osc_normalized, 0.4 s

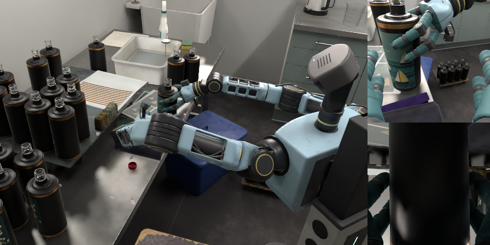R 649 236 133, 51 72 -47, -81 58 0, 84, tips 19 -50 131, 19 51 131, -19 49 131, -19 -46 131. L 530 315 149, 48 -87 -13, -87 -49 1, 112, tips 18 66 131, 19 -66 131, -19 -66 131, -19 66 131. Camera -479 790 885, 72 -41 -57, -47 -88 5

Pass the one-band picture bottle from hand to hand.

[0.000, -0.001, 0.000, 0.000, 0.000, 0.000, -0.12, 0.000, 0.245, -0.046, 0.000, -0.367, -0.100, 0.000, -0.360, -0.101, 0.000, 0.326, -0.113, 0.000, -0.001, 0.000, 0.000, 0.000, 0.000, -1.00, 0.000, 0.000, 0.000, 0.000, 0.000, 0.000, 0.000, 0.000, 0.000, 0.000, 0.000, 0.000]
